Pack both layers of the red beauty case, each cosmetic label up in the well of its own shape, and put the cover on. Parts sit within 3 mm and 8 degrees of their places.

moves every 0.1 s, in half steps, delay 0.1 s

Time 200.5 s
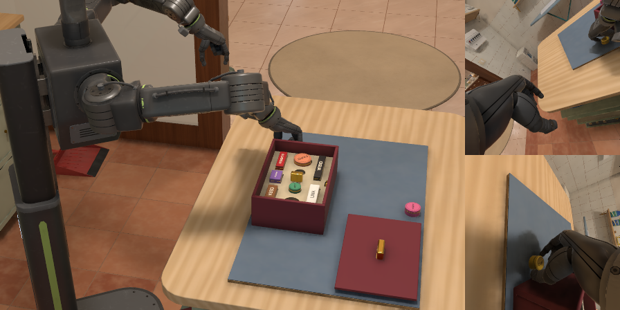C533 R534789691514591461587507548016t513520605i513559605m506536562r492534555l482533550e502709631 L482751758500600500401500487032t513492604i512430606m505463562r491466555l482467550e400711803

Rt500504500i500495500
Rt500504500i500495500
Rt500502499i500497499
Rt501506498i501493498m500500499r500500499
Rt501511497i502489497m500500497r500500497l501500498
Rt501513497i502489497
R498494498i502489497m500500497
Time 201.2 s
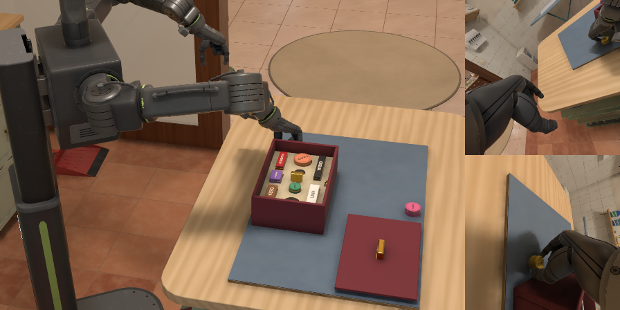C533 R534789691514591461587507548012t513522604i513556605m506537561r492534554l482533549e502709631 L482751758500600500401500487032t513492604i512430606m505463562r491466555l482467550e400711803

R498484498m500500497r500500498l500500498
R498462498i501488497r500500498
R498438500m500500497r500500498l500500498e496464491
R498414500e492450486
R498398498m500500497r500500498l500501498e489440482
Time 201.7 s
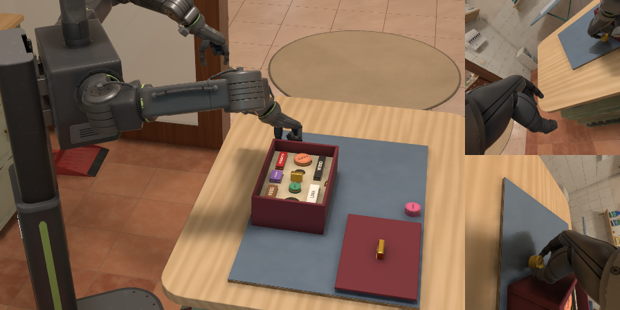C533 R534784691514591461587507548012t513522604i513556605m506537557r492534551l482533546e501706630 L482751758500600500401500487032t513492604i512430606m505463562r491466555l482467550e400711803

R498398498e488442479
R499408496e487446485
R499430485502500500500m500501499r500501498l500501498e487456481
R502454468e488468465
R506476440506500499500e488484435
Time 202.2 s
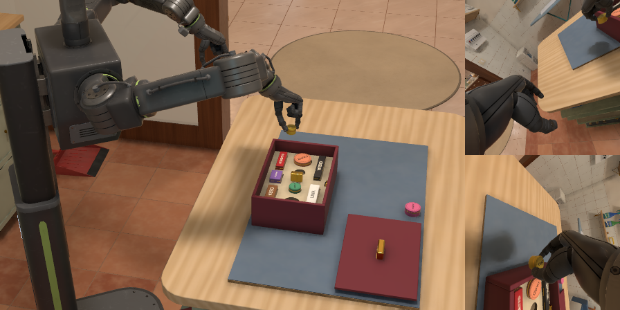C533 R534764691515591462587506548012t513522604i513555605m506537554r492534549l482535544e499694625 L482751758500600500401500487032t513492604i512430606m505463562r491466555l482467550e400711803

R510490408509500498500e484498403
R512496384513500496500e476508375
R513498372513500496500r500501499e465516365
R511502382513500496500e461522376
R507506403511500498500e464530401
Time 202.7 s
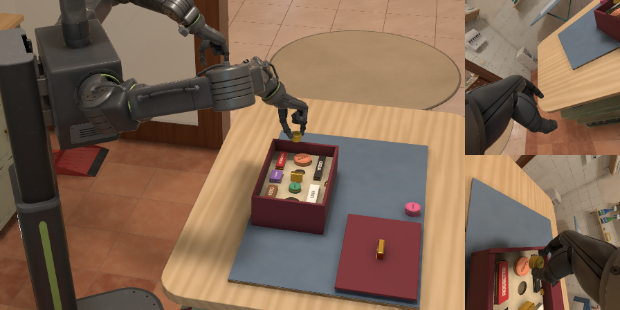C533 R537761672517593469587501549012t513522604i513555605m506538553r492535547l482535543e494693604 L482751758500600500401500487032t513492604i512430606m505463562r491466555l482467550e400711803

R504516436507502497500e476532434
R503532464e491536464
R501544486e503544484
R499552496500500500500
R498548498
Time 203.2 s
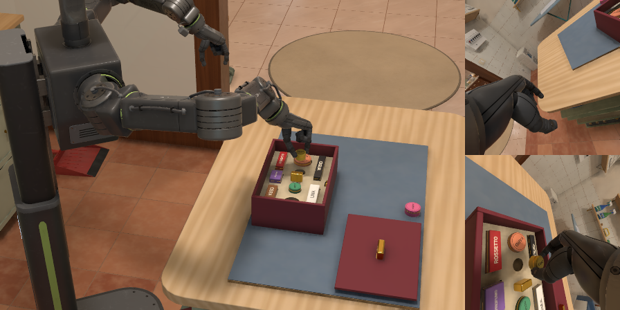C533 R538766658518595473587497549012t513522604i513555605m506538553r492536547l482535543e490700590 L482751758500600500401500487032t513492604i512430606m505463562r491466555l482467550e400711803

R498538498
R498522500
hold
hold
hold
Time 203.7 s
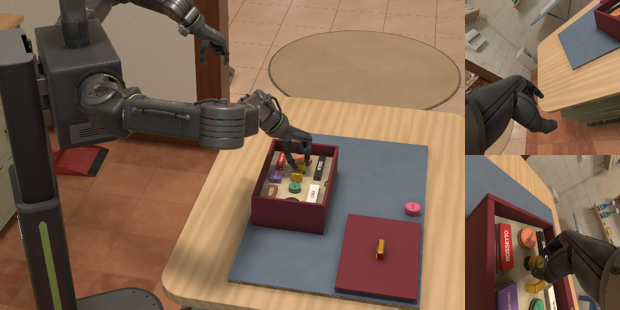C533 R539774658518595473587497549012t513522604i513555605m506538553r492536547l482535543e491705590 L482751758500600500401500487032t513492604i512430606m505463562r491466555l482467550e400711803

R496504499502500498500
R496508499503500496500
R496512497
R498512498
R499508496
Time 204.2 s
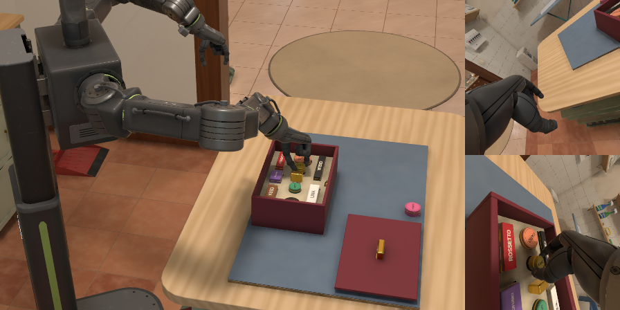C533 R538776658519595474587496549012t513522604i513555605m506538553r492536547l482535543e491706590 L482751758500600500401500487032t513492604i512430606m505463562r491466555l482467550e400711803

hold
R498502498494500501500
R498502502485500503500
R499504506481500504500
R498504508481500504500
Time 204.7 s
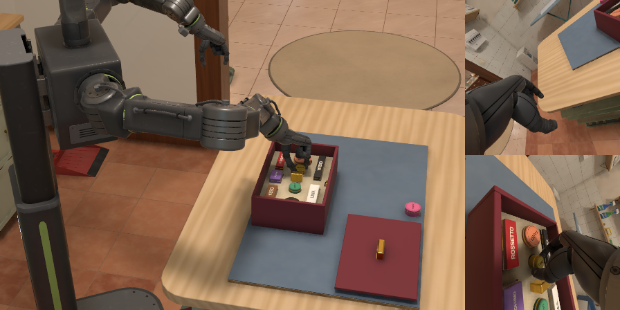C533 R538777658518594470587499549012t513522604i513556605m506538553r492536547l482535543e492706591 L482751758500600500401500487032t513492604i512430606m505463562r491466555l482467550e400711803

hold
R498500502494500501500
hold
R498498498
hold
